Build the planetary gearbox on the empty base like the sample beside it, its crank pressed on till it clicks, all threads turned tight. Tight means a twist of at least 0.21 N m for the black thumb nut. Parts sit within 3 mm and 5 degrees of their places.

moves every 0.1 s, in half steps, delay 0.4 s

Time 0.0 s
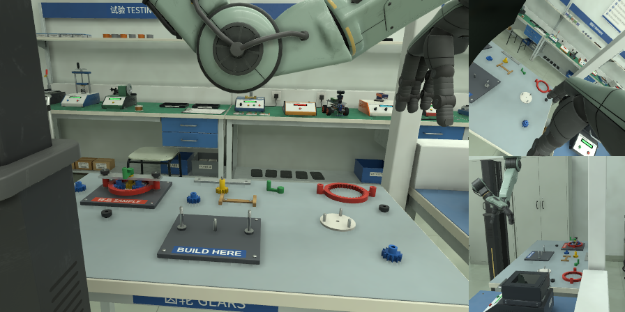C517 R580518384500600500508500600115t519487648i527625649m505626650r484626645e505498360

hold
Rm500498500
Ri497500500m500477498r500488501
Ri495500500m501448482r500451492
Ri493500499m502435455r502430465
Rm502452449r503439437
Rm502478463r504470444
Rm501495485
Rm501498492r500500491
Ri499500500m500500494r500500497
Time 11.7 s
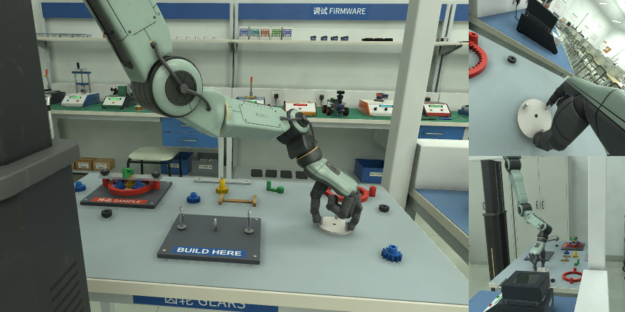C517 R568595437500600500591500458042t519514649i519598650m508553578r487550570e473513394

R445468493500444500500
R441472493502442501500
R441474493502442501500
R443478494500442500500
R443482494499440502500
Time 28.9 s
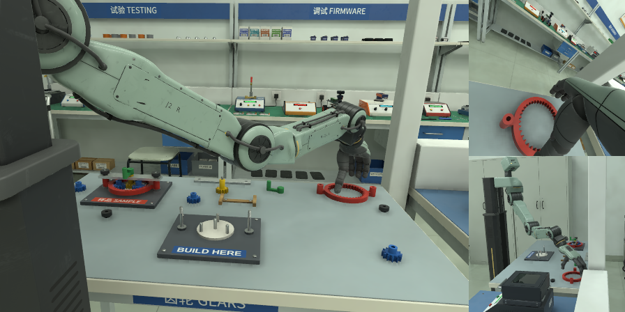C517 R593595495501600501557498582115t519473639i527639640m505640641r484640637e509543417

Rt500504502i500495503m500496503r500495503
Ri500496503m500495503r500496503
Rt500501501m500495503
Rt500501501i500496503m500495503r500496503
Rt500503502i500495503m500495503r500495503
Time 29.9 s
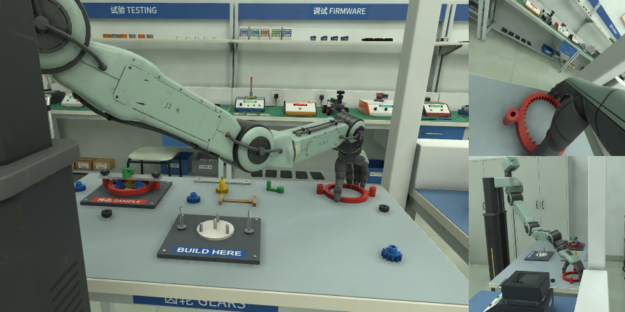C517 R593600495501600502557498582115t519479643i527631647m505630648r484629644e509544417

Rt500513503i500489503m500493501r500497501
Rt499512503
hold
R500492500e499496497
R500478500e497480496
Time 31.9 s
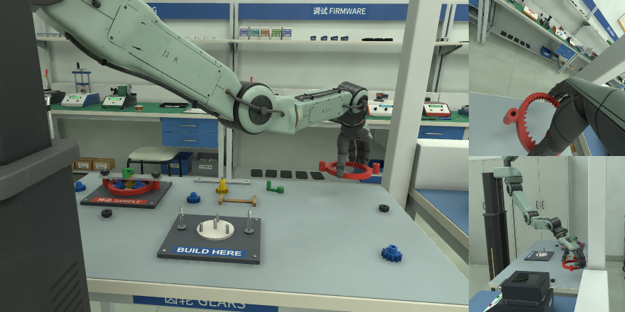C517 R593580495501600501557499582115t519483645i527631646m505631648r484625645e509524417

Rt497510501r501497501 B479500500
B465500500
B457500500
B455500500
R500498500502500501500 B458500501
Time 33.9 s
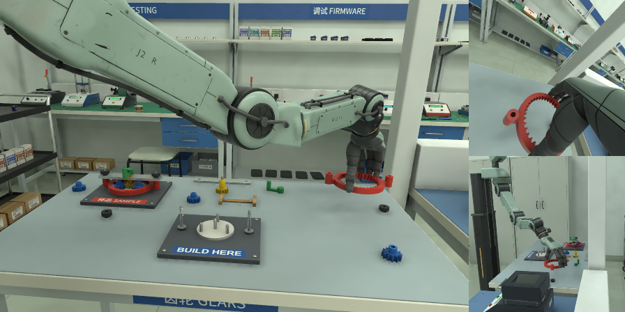C517 R591580467501600502557498582115t518482645i527630646m505630648r484624646e507524389

R456484481
R447490476t500510502r501498500
R439490474
R429492472
R422494468
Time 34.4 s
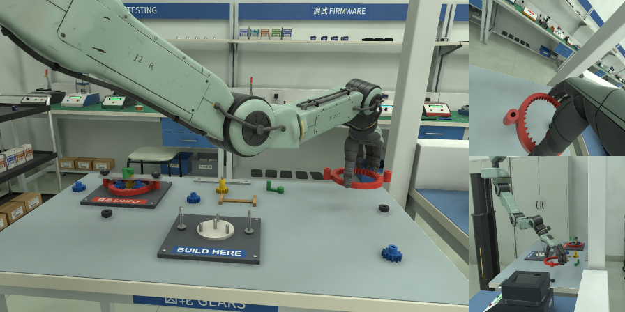C517 R587576465501600502557498582115t518482645i527630646m505630648r484624646e502532386

R413496464
R406496460
R402498459
R404500460
R404500460
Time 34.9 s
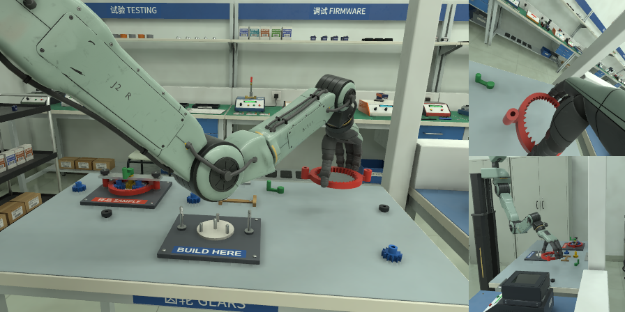C517 R568573458502600502558497582115t520482645i527630646m505630648r484624646e488549379

R403500461
R403502461t497509502m501493501r501497501
R404504460
R404504460
R403504461
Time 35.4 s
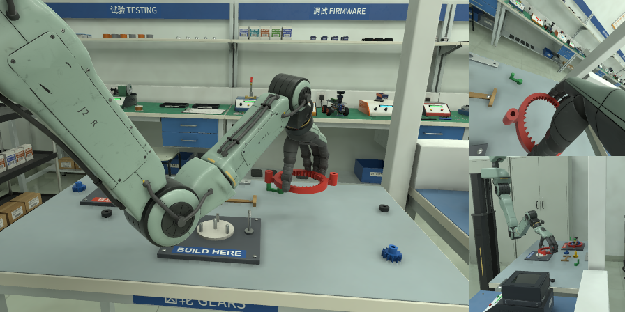C517 R541573447502600503558497582115t520482645i527630646m505630648r484624646e470562369

R404506460
R406510460
R408512461
R417514466
R443516476
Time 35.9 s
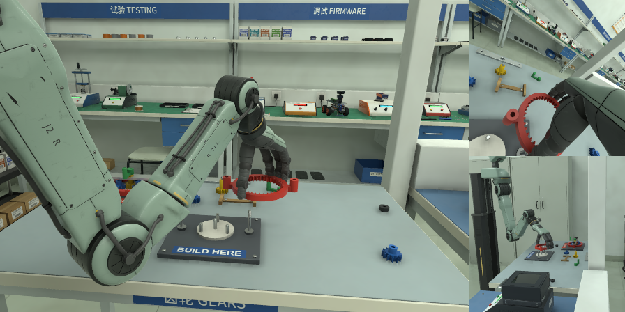C517 R514574437502600502558497582115t519481645i527630647m506630648r485624646e452570357

R469516487
R487516496
R496512500
R500508500
R500504500
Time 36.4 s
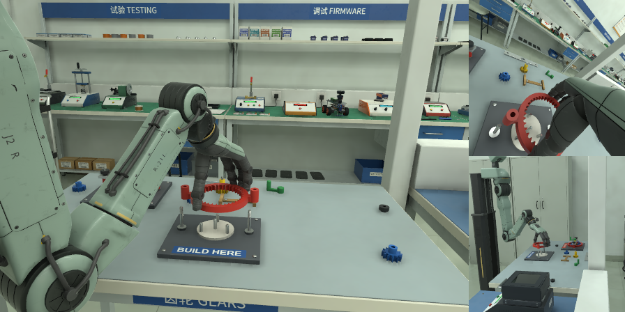C517 R493577429501600502558498582115t519481645i527630647m506630648r485624646e440573344

Rt499510502m500493501r500498500
hold
hold
R500504500
R501508503
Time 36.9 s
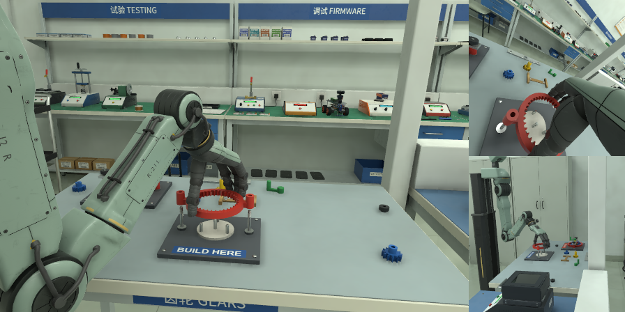C517 R492580428501600502557498582115t519481645i527630647m506630648r485624646e439573343

R501508503
R502506501
R500508500
R500510500
hold
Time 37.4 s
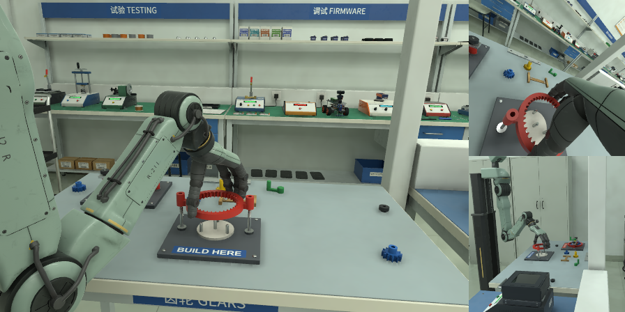C517 R493581429501600502557498582115t520482645i527630647m506630648r484624646e438573342

R500502500
Ri498488503r501497501
hold
R500500500
hold
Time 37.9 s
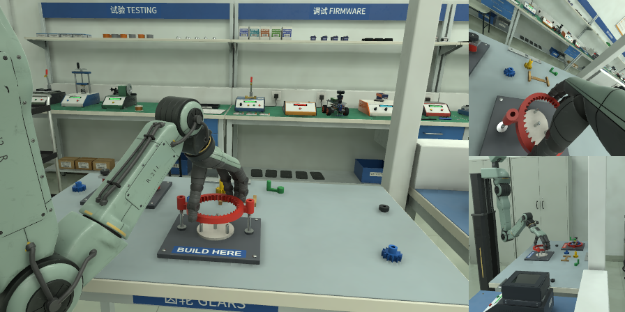C517 R493583429501600502557498582115t520482645i527630647m506630648r484624646e438573341

R500502500500502500500
R500510500
R500520500
R500528500
R500530500
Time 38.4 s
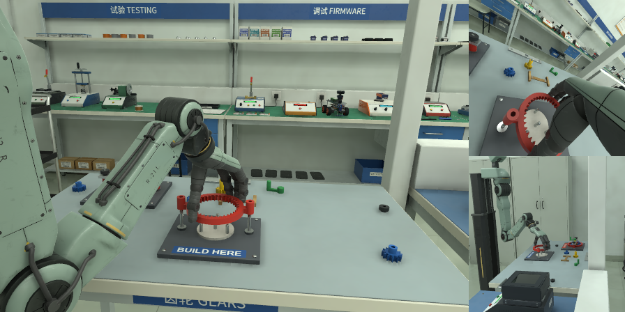C517 R493583429501600502558498582115t520481645i527630646m505630648r484624646e437573341

R500532500
R500532500
R500524500
R500516500
R500510500
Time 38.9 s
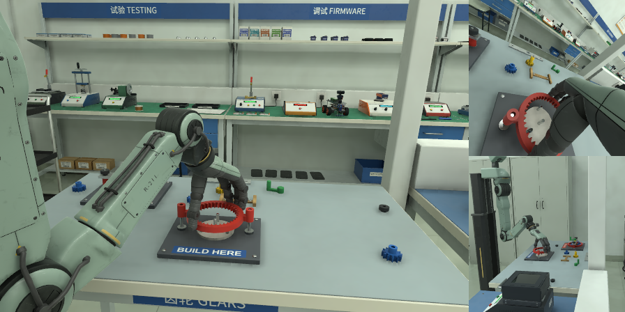C517 R493590429501600502558498582115t519481645i527630646m505630648r484624646e435574338

R500506500
hold
hold
Rt499505501i500494502m500496501r500499500
Rt501500500i500499500m500499500r500499500
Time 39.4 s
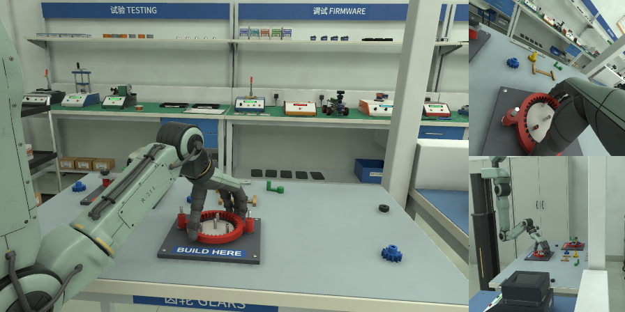C517 R493595429501600502558498582115t519481645i527630646m505630648r484624646e434573336

Rt500499500i500501500m500501500r500501500
Rt500499499i500501499m500501499
Rm500501499r500502500
Rt500500499i500501499m500501499r500502499
Rt500495497i499505497m500505497r500505497
Rt498494496i500507496m500506496r500510494
Rt500496497i500505497r500510494
Rt500500499i500501499m500502498
R500496500t501500499i500500499m500502498r500505497
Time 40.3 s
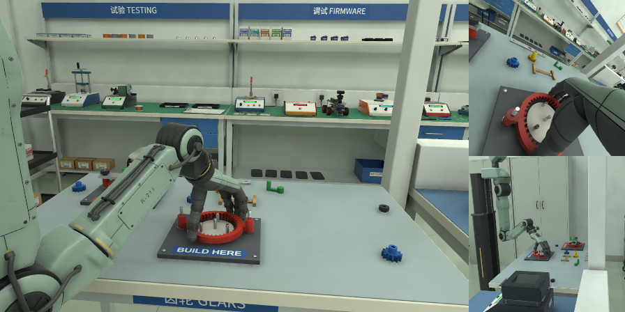C517 R493595429501600502558498581115t520479643i527632645m505632647r484627645e434573336

R500488500m500501499
R500474500
R500460500i500501500
R500458500t500500501
R500468500
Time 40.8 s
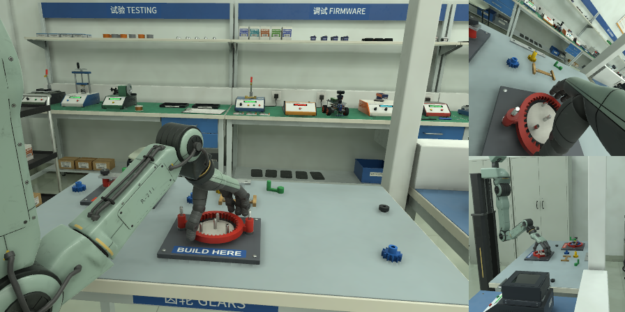C517 R493595429501600502558498581115t519474640i527637641m505638642r484638638e434573336

R500484500
R500494500
R500498500
hold
hold
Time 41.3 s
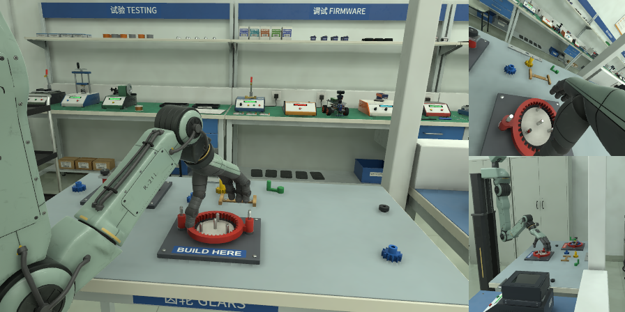C517 R493586429501600502558498581115t519474640i527638641m505639642r484640638e437573340

Ri500499501m500499500
Rt500503502i498496503m500480502r499490503
Rt500508505i495492505m500439489r499450501
Rt501512507i493489506m502422463r501417472
Rt501511506i495490505m503439449r503426448
Rt500507503r503459444
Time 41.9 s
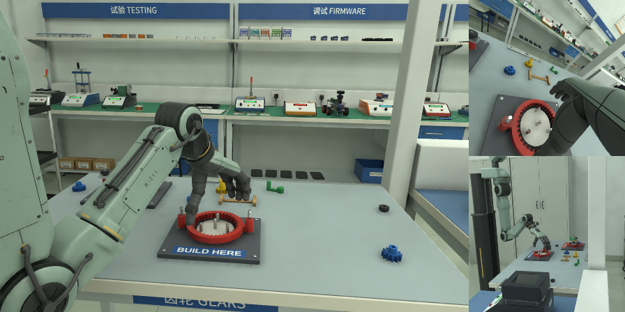C517 R493585429501600502558498581115t519474640i527637642m505634643r484638638e437573340

Ri499497501m501493485
Rm500498493r501498488
Rm500499496r500500496
R500494500t500503501i500497501
R499480502t500506501i500493502
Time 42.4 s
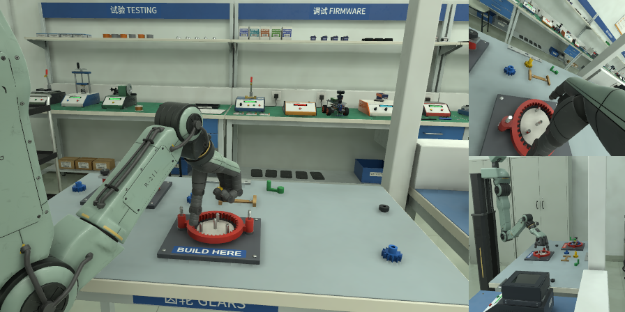C517 R493585429501600502558498581083t520487647i520625648m508553593r486549584e437573340

R492470521t500510501i500490501
R481466548500504500500t500511501i500489501
R472472571500508500500t500511500i500490500
R467486584500508500500t500511500i500490500
R465498590501508498500t500510500i500490500
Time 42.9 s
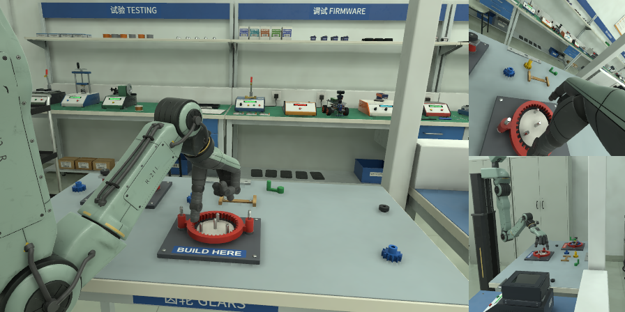C517 R492582430501600502558498581073t520493649i520618650m508552590r486549580e439573343

R463506589501508498500t500510500i500489500
R463514589503508499500t500510500i500489500
R464520587503508499500t500509500i500489500
R466526583502508501500t500509500i500489500
R468532578502508501500t500509500i500489500
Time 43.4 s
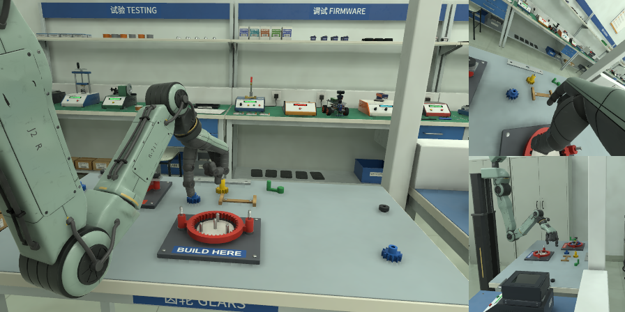C517 R484579453502600501564498576048t520509649i520602650m508552590r486549580e443571360

R475534559503506499500t500509500i500495500
R486532533t500509500i500495500
R496524513t500501499i500496499r500500499
R500512504t500505498i501489498m500500497r500500497
Rt500501500i500498500m500501500r500500499
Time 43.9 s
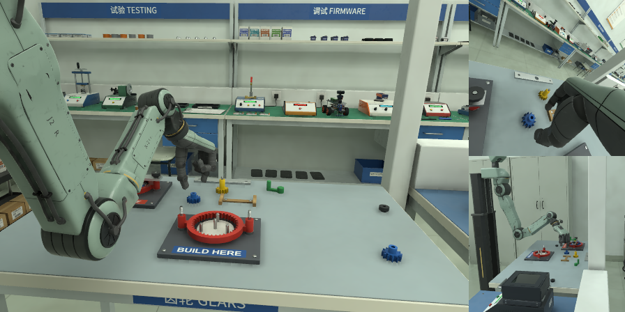C517 R475586475502600502570497571026t520523649i520586650m508552589r486549580e442567373

Rt500502500i500499500
R501500498t500507499i500496499m500500499r500500499
R501500498500502500500t500501500i500501500m500500501r500500501
Rt500503500i500498500
R500500500500500500500t499497501i499504501
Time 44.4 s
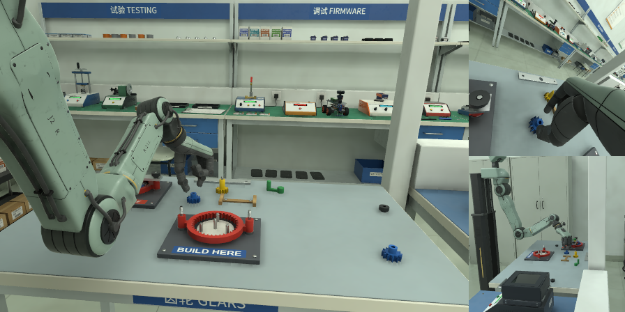C517 R475589477502600502570497571019t520529648i520581650m508553589r486549579e442567373

R498506499
R498516495
R498522495
R500524496
R501520498t500504500i500497500
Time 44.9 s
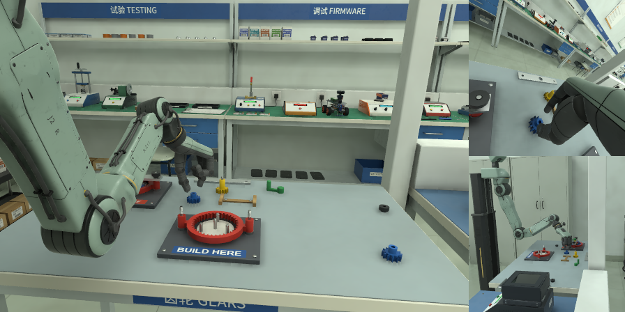C517 R475590477502600502570497571017t519531649i520581650m508553589r486549579e441567373

R500512500t500506500i500496500
R500506500i500496500
Rt500505500i500496500
Rt500504500i500496500
Rt500504500i500495500
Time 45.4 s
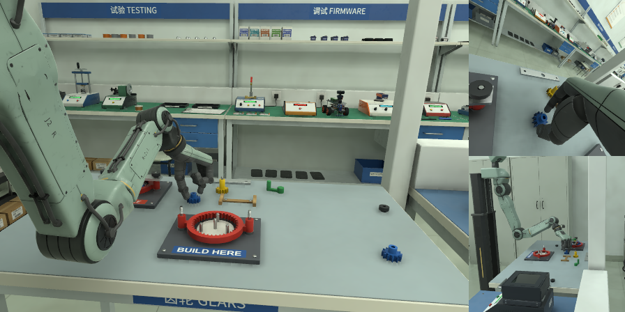C517 R475595476502600502570497571014t519533649i520580650m508553590r486549579e441568370

Rt500504500i501495500
Rt500504500i501495500
Rt500500499i500499500
Rt501506498i501495498m500500499r500500499
Rt501512496i501489496m500499496r500500496
